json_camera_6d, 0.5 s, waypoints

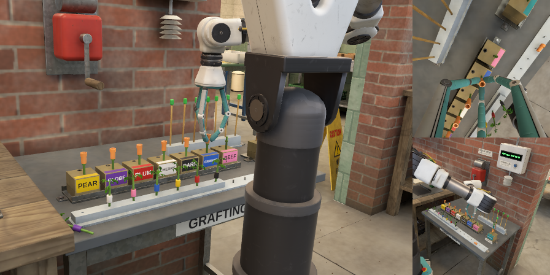R 3 0 1131, -5 96 26, 60 24 -76, 7, tips 0 -9 199, 9 6 199, -8 6 199. Camera 401, 5 -96 -27
{"arm": {"position": [0.003, 0.000, 1.131], "rotation": [0.800, -0.120, 0.588, 0.598, 0.241, -0.765], "gripper": 0.007, "thumb": [0.000, -0.009, 0.199], "index": [0.009, 0.006, 0.199], "middle": [-0.008, 0.006, 0.199]}}

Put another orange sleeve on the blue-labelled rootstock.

{"arm": {"position": [0.003, 0.000, 1.131], "rotation": [0.800, -0.120, 0.587, 0.597, 0.241, -0.765], "gripper": 0.017, "thumb": [0.000, -0.016, 0.199], "index": [0.015, 0.009, 0.199], "middle": [-0.014, 0.009, 0.199]}}
